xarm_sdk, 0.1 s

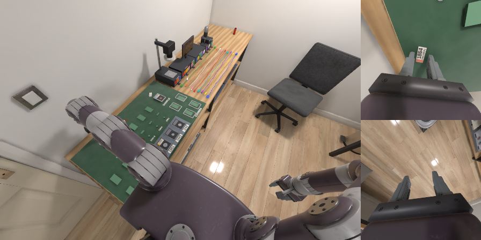R 335 -326 881, 1 0 -100, 46 89 1, 57. L 100 709 837, 0 0 -100, -36 -93 0, 34. Base. Head 31 56. Camera 1 39 1652, 47 29 -83, 52 -85 0
right.set_servo_cartesian([334.9, -325.7, 880.9, 179.7, 0.2, 152.6])
right.set_gripper_position(515)
left.set_servo_cartesian([100.4, 708.5, 837.2, 180.0, 0.3, -21.1])
left.set_gripper_position(304)
base.move(0.0, 0.0, 0.0)
head.move(31.5, 56.1)

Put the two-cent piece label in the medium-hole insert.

right.set_servo_cartesian([334.8, -325.7, 880.9, 179.7, 0.2, 152.6])
left.set_servo_cartesian([100.9, 708.6, 835.1, 179.6, 0.2, -21.3])
base.move(0.1, 0.0, 0.0)
